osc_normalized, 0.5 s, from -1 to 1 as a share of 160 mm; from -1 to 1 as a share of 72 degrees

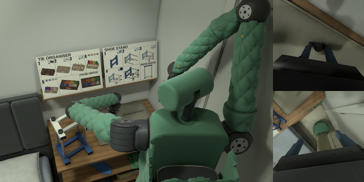R 444 -15 581, 0 0 -100, 0 -100 0, 110. L 894 328 20, 20 14 -97, 57 -82 0, 43. Base. Camera -689 285 1579, 77 -7 -64, -3 -100 7

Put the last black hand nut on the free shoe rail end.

[0.000, 0.000, 0.000, 0.000, 0.000, 0.000, -1.00, 0.000, -0.001, 0.002, -0.002, 0.002, -0.002, 0.99, 0.000, 0.000, 0.000]
